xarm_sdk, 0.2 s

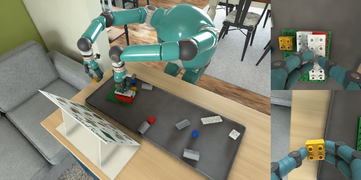R 655 -120 73, 1 0 -100, -41 91 0, 25, tips 0 -22 145, 12 20 146, -12 21 145. L 597 95 92, 0 0 -100, 90 43 0, 7, tips 0 12 146, 12 -12 147, -12 -12 147. Base. Camera 921 679 775, -39 -57 -72, -77 63 -8
right.set_servo_cartesian([655.0, -119.6, 73.0, -180.0, 0.3, -155.5])
right.set_gripper_position(168)
right.move_thumb(0.0, -21.6, 144.9)
right.move_index(11.5, 20.2, 145.9)
right.move_middle(-11.5, 20.9, 145.5)
left.set_servo_cartesian([597.0, 94.5, 92.5, -179.9, 0.0, 115.6])
left.set_gripper_position(45)
left.move_thumb(0.0, 12.1, 146.0)
left.move_index(11.5, -11.9, 147.0)
left.move_middle(-11.5, -11.6, 147.4)
base.move(0.0, 0.0, 0.0)

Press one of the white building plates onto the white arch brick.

right.set_servo_cartesian([655.0, -119.8, 73.0, -180.0, 0.3, -155.5])
right.set_gripper_position(68)
right.move_thumb(0.0, 9.7, 129.5)
right.move_index(11.5, -6.0, 134.2)
right.move_middle(-11.5, -2.4, 136.2)
left.set_servo_cartesian([598.0, 95.8, 92.7, -179.7, 0.1, 114.7])
left.set_gripper_position(0)
left.move_thumb(0.0, -0.6, 140.2)
left.move_index(11.5, -2.1, 143.0)
left.move_middle(-11.5, -0.1, 142.7)
base.move(0.1, -0.1, 0.0)
